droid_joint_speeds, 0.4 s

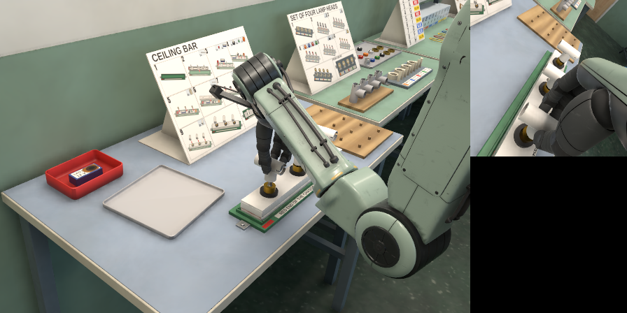R joints 17 1 115 -37 -103 63, 443 -229 123, 0 0 -100, -5 -100 0, 22, tips 19 35 148, 30 76 150, 8 76 150, -13 51 68. Torso joints 729. Base. Camera 57 527 624, 47 -73 -50, -82 -57 7

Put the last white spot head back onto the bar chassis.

[0.00, -0.02, -0.08, 0.01, 0.08, 0.06, 0.94, 0.000, 0.003, 0.000, 0.002, -0.004, -0.002, 0.000, 0.000, 0.000, 0.000, 0.000, 0.000, 0.000, 0.000, 0.000, 0.000]
